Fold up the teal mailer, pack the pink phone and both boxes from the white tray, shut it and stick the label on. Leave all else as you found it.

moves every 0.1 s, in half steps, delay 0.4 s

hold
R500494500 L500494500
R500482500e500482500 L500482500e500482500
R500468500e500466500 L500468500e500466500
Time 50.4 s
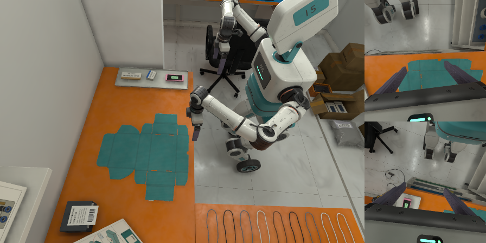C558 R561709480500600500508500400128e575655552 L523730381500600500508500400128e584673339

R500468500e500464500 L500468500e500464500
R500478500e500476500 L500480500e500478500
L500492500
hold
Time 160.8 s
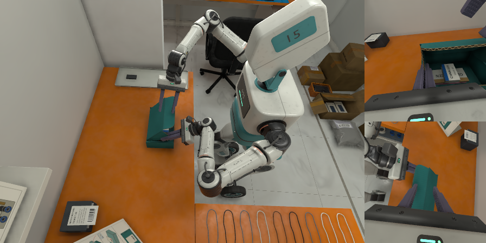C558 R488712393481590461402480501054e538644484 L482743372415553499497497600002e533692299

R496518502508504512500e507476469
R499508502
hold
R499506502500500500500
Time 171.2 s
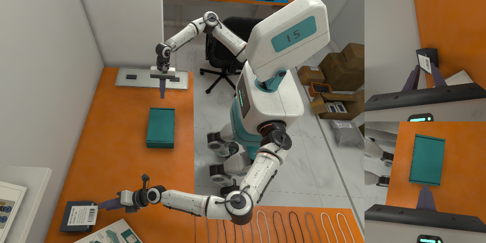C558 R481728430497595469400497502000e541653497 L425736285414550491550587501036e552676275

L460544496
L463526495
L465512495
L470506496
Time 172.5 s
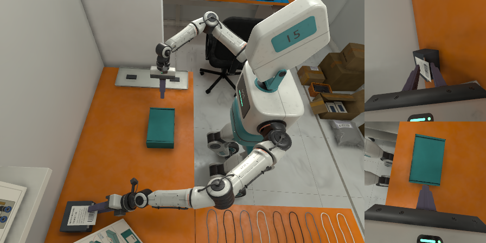C558 R481728430497595469400497502000e541653497 L412745283414550491550587501036e539681287

hold
L506502499
L506492499
L506482499
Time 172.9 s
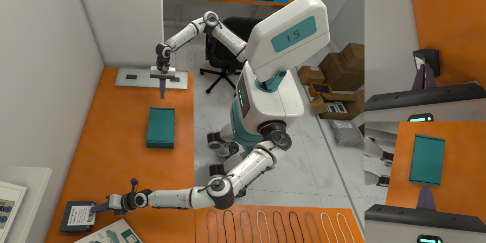C558 R481728430497595469400497502000e541653497 L412744283413549491549587501001e539681287

L504474501e509488489
L512466502e520488478
L519454502
L520446501
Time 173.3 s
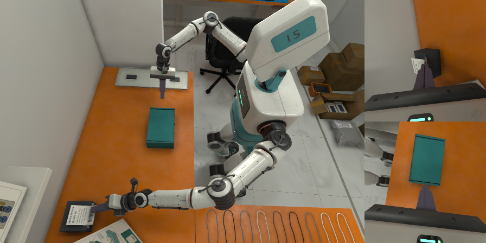C558 R480728430497595469400497502000e541653497 L412743283414550491550587501000e540680287

L522450508
L533472539
L545490575
L549494591e518500484
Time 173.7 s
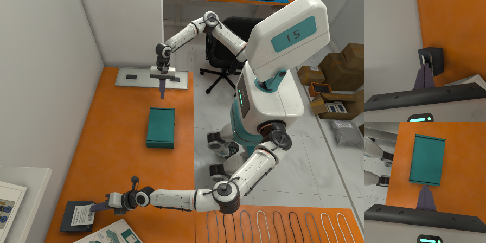C558 R481728430497595469400497502000e541653497 L415736283414550491550587501000e543677283

L550494594e508496493
L550496594500502497500e500496500
L550498594e497494503
L550498594
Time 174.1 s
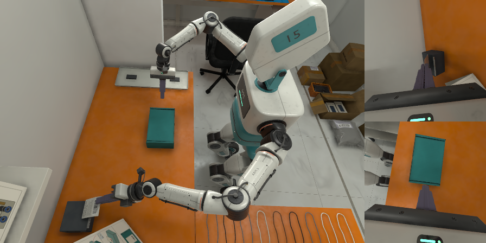C558 R481728430497595469400497502000e541653497 L422729292414550491550587501000e549674277

L550498594
L548496593
L548496593e472490529
L551498593e468484533
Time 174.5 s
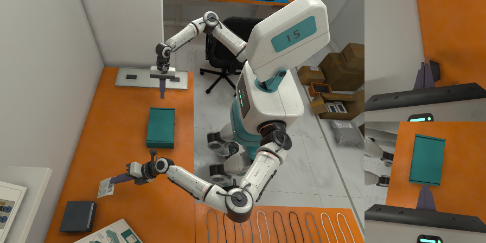C558 R481728430497595469400497502000e541653497 L433727312414551492551586500000e550673276

L551498593501502498500e466486539
L550498594e462490547
L548498593500500497500e458490558
L551496593
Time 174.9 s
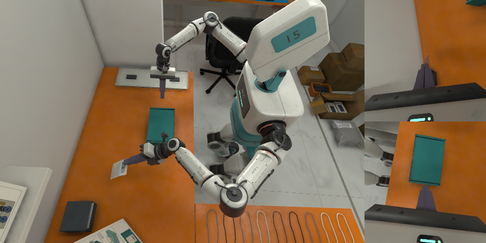C558 R481728430497595469400497502000e541654497 L444727333414551492551586500000e546672281

L551496593
L551498593
L548498593
L550496594500502500500e468498584
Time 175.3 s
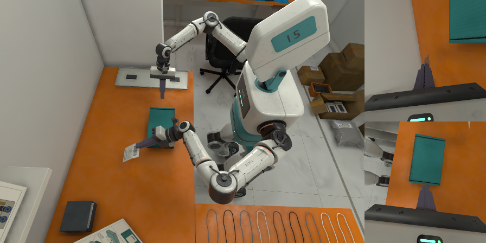C558 R481728430497595469400497502000e541653497 L455726354415551492552586500000e537669291

L551496593e474496587
L551496593e479498593
L550498594500500497500e485496598
L550496594500502497500e495476604
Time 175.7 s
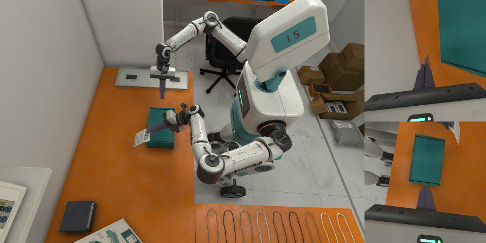C558 R481728430497595469400497502000e541653497 L467725375415552492552585500000e528669308

L546496586e505468599
L528498551e507480562
L510500516e502496520
hold
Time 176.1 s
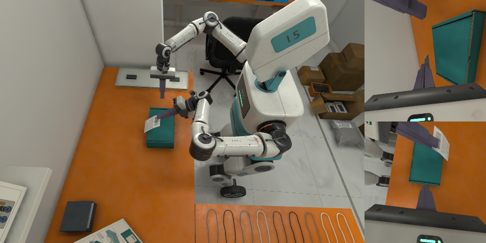C558 R481728430497595469400497502000e541653497 L478724395415552493553585500000e524669329

hold
hold
hold
L498516499503502500500
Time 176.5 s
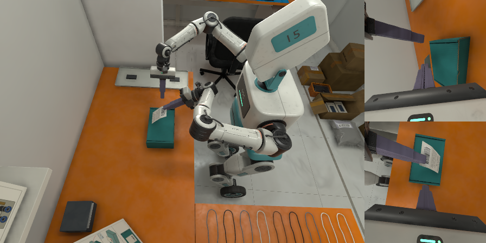C558 R481728430497595469400497502000e541653497 L485724407415553493553585499000e524664343

L497532497503504500500
L500538497
L504538498502502501500
L507536501
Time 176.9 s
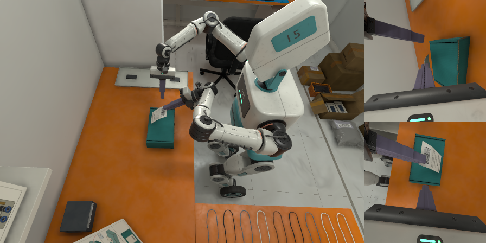C558 R481728430497595469400497502000e541653497 L485724407415553494553585499000e524665342

L510536500
L514534499
L518534499e500506513
L520532501e504492527
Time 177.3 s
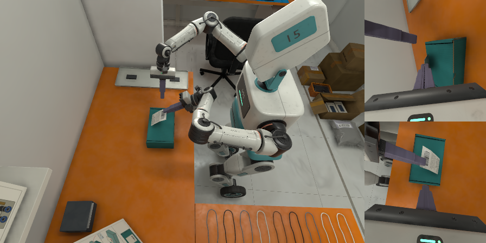C558 R481728430497595469400497502000e541653497 L484731407415552496553585500000e523669342

L520526501500500500514e504496524
L514516499
hold
hold
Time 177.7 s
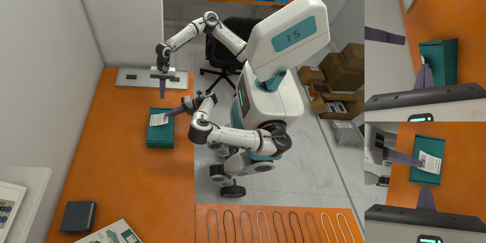C558 R481728430497595469400497502000e541653497 L488739407415552496553585500000e523672344

L502500501
L513494500
L526488500
L533484501e504478514
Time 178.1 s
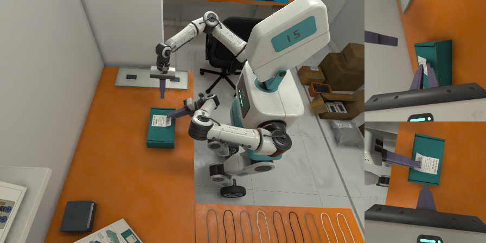C558 R481728430497595469400497502000e541653497 L490743407415552497552585500014e524672347

L529482495e507462513
L515470463e503458477
L499458428498500499536e499452428
L486458409
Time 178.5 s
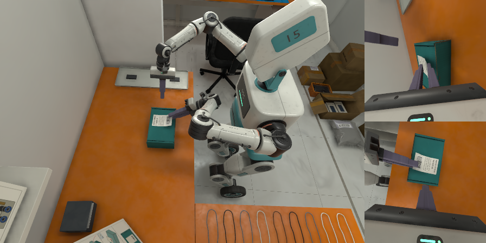C558 R481728430497595469400497502000e541653497 L493742407415553497553585500014e524672348

L480468404
L476476403
L474480405
L473480403
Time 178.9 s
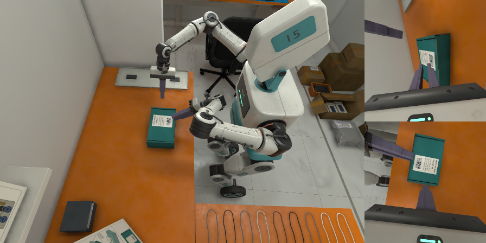C558 R481728430497595469400497502000e541653497 L497735399415553497553585499014e525662342

L473480403e549476388
L474480405e560478391
R498502496 L476482411e565490398
R488516464508500499500 L486488445e543498437
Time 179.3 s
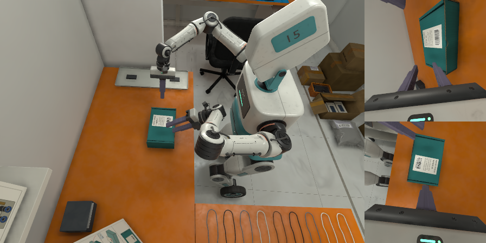C558 R481728430497595469400497502000e541653497 L492729377415553497553585499050e529655318

R477530433516500500500 Le514500480
R473536419518500499500
R471536418518500499500
R473534419519500502500e465508381 L500500500
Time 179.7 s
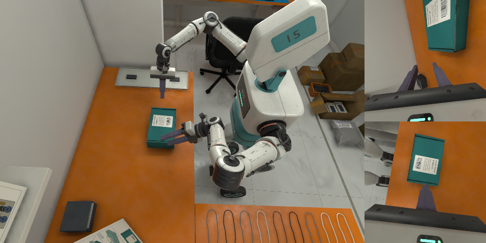C558 R480728429497595469400497502000e541654497 L486725357415553497553585499050e541651293

R475532423516500503500
R484518453509500502500
R494506485
hold
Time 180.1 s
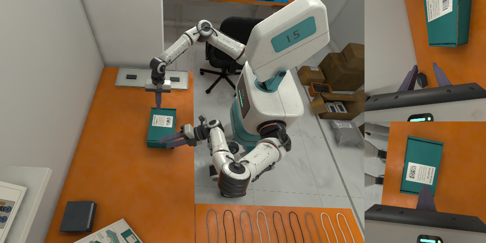C558 R475735413498598482400498501000e531655476 L486724354415553497553585499050e543652291

hold
R499522502500502500500 L498500499502500501540
R499544502500504500500 L500500500500500500540
R500542500500504500500 L500502500501500498540
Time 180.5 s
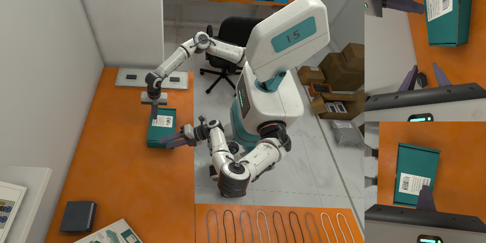C558 R471739402497599490400497501000e527657460 L486724354415553496553585499050e543652291

R500528500 L500500500500500500540
R500514500 L500498500500500500535
R500504500
R500494500
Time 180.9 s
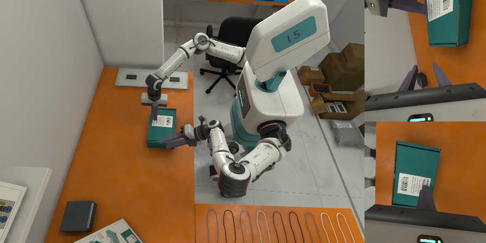C558 R471744403497599489400497503000e527659460 L486724354415553497553585499050e543652291

R507482501
R538486500
R565500499
R548514498
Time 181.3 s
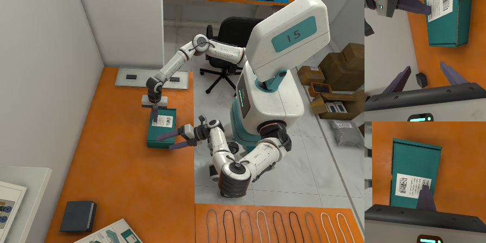C558 R471747402496599489400497504000e526661460 L486724354415553497553585500100e543652291

R517520498
R501516498
R500504500
R500494500
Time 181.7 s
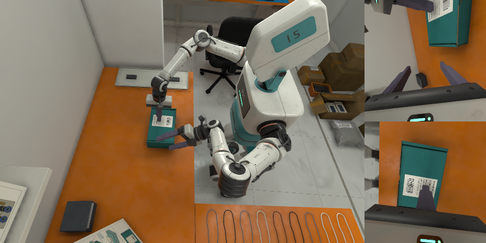C558 R479745402496599490400497503000e528656464 L486724354415553497553585500100e543652291

R506482499
R535486498e511472512 L500500500
R565502499
R550514499
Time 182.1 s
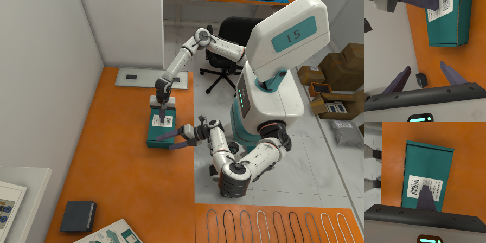C558 R481747402496599490400497504000e528656465 L486724354415553497553585500100e543652291

R516520500
R501514498
R500504500
R500494500
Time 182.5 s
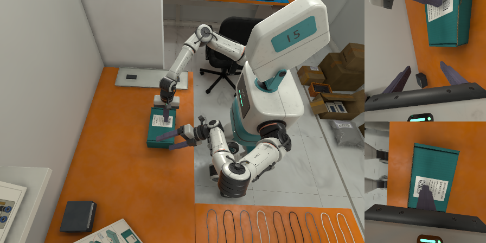C558 R489746402496599489400497503000e530651467 L486724354415553497553585500100e543652291

R500476503498500499540
R495446519492500501540
R493428541486500501540
R491430562484498500540
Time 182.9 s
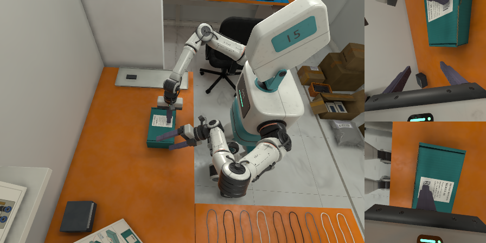C558 R491748402496599490400497504000e530651468 L486724354415553497553585500100e543652291

R492442576486498499540
R491448581488500498540e541496580
R492450583490500500540e543496571
R493452582490500500540
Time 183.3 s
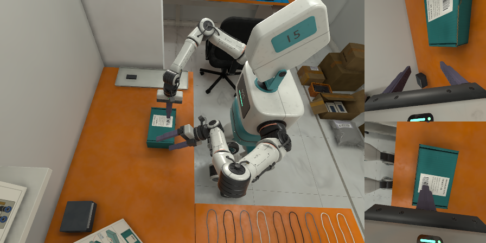C558 R490737406496599484400496504000e533648476 L486724354415553497553585500100e543652291

R492456576490500500523
R495474547494500501500
R499492514
hold
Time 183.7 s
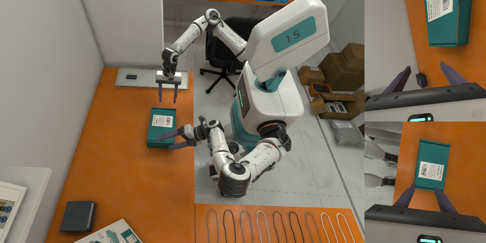C558 R488725424496597474400497504077e542647495 L486724354415553497553585500100e543652291

hold
hold
hold
R500500500
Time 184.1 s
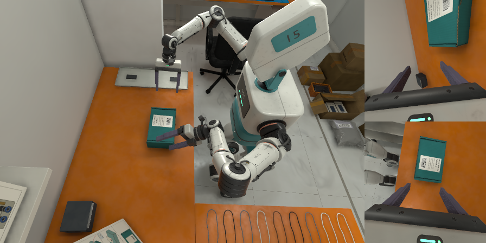C558 R487719435496595469400497504100e548649503 L486724354415553497553585500100e543652291

hold
hold
hold
hold
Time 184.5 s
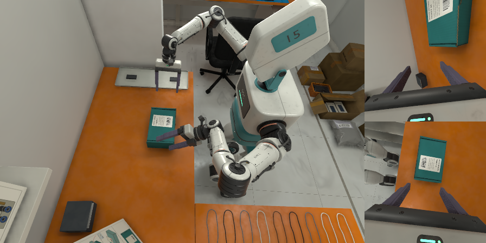C558 R487719434496595470400497504100e548649503 L486724354415553497553585500100e543652291

hold
hold
hold
hold
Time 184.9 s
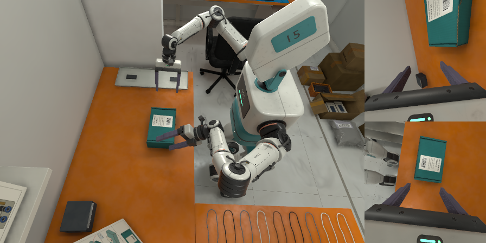C558 R487719434496595470400497504100e548649503 L486724354415553497553585500100e543652291

done
